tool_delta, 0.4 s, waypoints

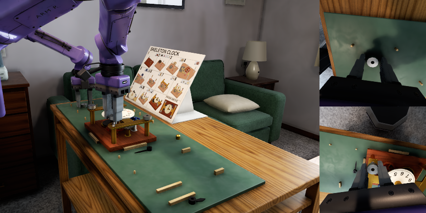R -131 267 755, 0 100 0, -80 0 60, 27. L -329 359 1161, 0 100 0, 89 0 45, 40. Base. Camera 1179, 1 30 95, 100 -3 0

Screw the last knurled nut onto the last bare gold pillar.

R501499505500500501473 L500500500 B500500500
